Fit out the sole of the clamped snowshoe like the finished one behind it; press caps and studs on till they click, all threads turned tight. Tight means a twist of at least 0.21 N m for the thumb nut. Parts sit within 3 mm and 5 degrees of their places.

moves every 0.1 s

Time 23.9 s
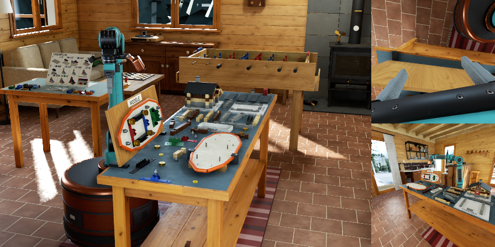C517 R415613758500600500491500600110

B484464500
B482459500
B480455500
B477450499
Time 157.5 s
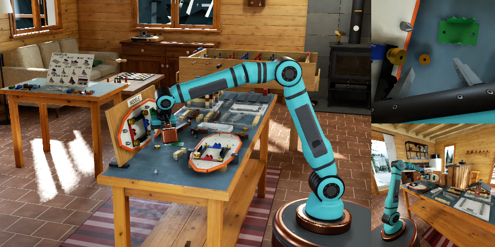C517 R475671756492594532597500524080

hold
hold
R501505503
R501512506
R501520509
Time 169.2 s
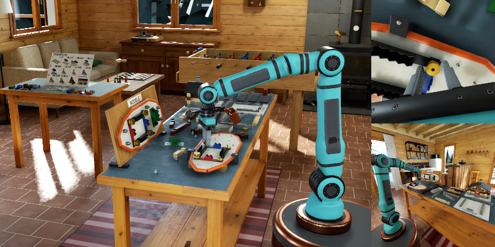C517 R527670742500600500474500597036

hold
R501499499500490500500
R501499499500468500500
R501499500500448500500
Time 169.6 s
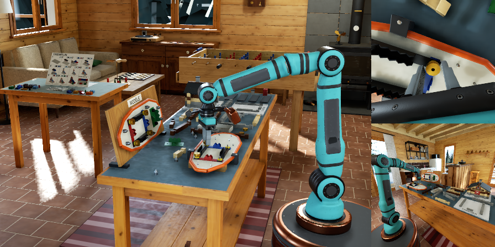C517 R527670742500600500466500594034

R501499500500434500500
R501499500500430500500
R501498500501428501500
R501498500501428501500
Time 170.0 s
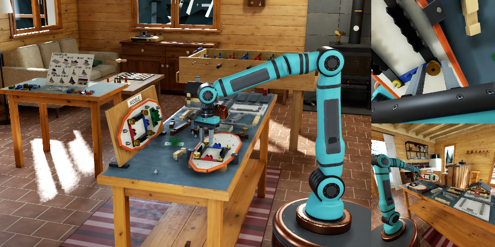C517 R527670742500600499411501546034

R501498500500428501500
R501499500500428500500
R501499500500428500500
R501499500500428501500
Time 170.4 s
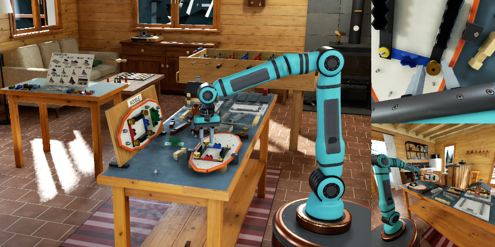C517 R527670742500600500403500477034

R501499500500428501500
R501499500500429501500
R501499500500429501500
R501499500500429501500
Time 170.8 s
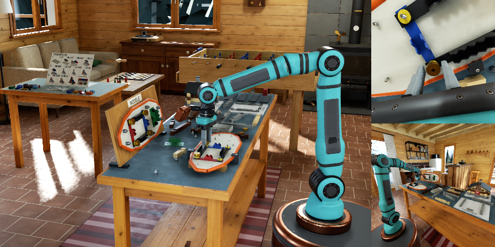C517 R527670742500600500457500410034

R501499500500428501500
R501499500500428500500
R501499500500428500500
R501499500500428500500
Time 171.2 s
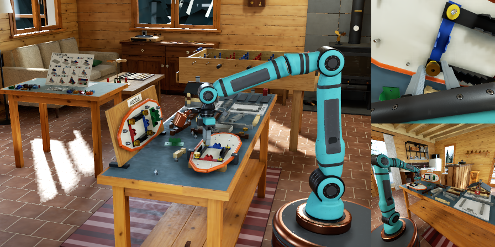C517 R527670742500600500535500407034

R501498500500428500500
R501498500500428500500
R500499500500428500500
R500499500500428500500
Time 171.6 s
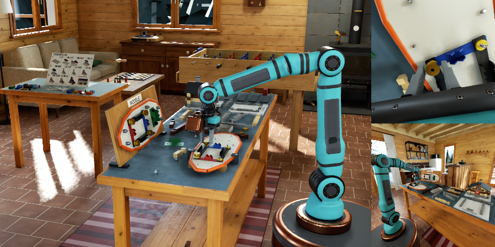C517 R527670742500600500592501461034

R501499500500429500500
R501499500500434500500
R501499500500448500500
R501499500500465499466
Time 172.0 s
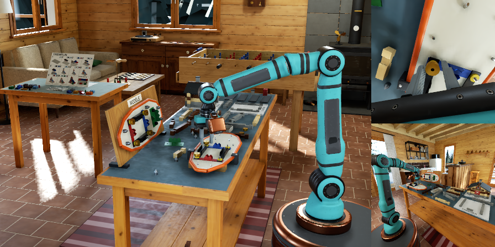C517 R527670742499600500594501533034

R501499500500482499500
hold
hold
hold
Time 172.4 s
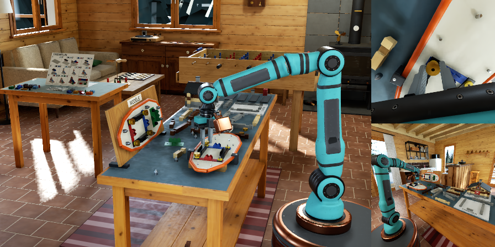C517 R526670742500600500588500548027

hold
R501499500500522500500
R501499500500545500500
R501499500500564500500
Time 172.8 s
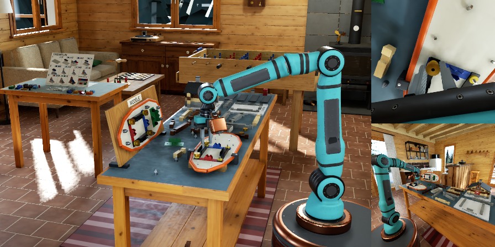C517 R526670742500600500597500523027

R501499500500570500500
R501499500500571500500
R501499500499572500500
R501499500499572500500
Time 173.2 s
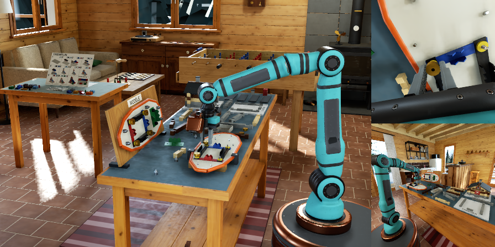C517 R526670742500600500584500446027

R502499500499572500500
R502499500499572500500
R502499500500572500500
R502499500500572499500
